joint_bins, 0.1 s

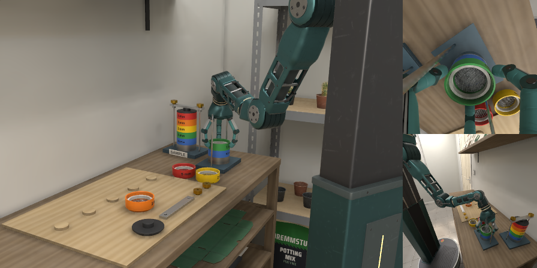R joints 3 24 86 -18 -74 -154, 572 -55 94, 0 0 -100, -87 50 0, 81, tips 0 -49 152, 43 25 152, -42 24 152. Torso joints 787. Base. Camera -692 769 509, 83 -49 -25, -50 -86 2

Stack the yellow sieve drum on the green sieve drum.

128 128 128 128 128 128 158 128 128 128 128 128 128 128 128 128 128 128 128 128
